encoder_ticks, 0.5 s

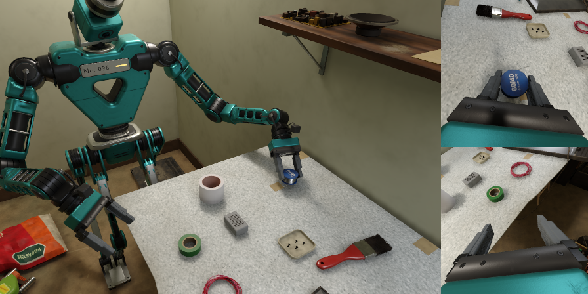R joints 28 27 -23 98 -127 65 -20, 561 -128 76, 53 56 -64, 72 -69 0, 94. L joints 17 34 13 81 -122 65 -39, 569 435 50, 74 -26 -62, -33 -94 0, 52. Torso joints 138. Camera 1145 -181 694, -72 43 -55, 51 86 1
2366,2351,1787,3161,607,2787,1815,94,2244,2430,2201,2973,662,2782,1610,52,138

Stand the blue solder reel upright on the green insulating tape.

2366,2351,1787,3161,607,2787,1815,94,2252,2430,2186,3019,640,2802,1664,44,138
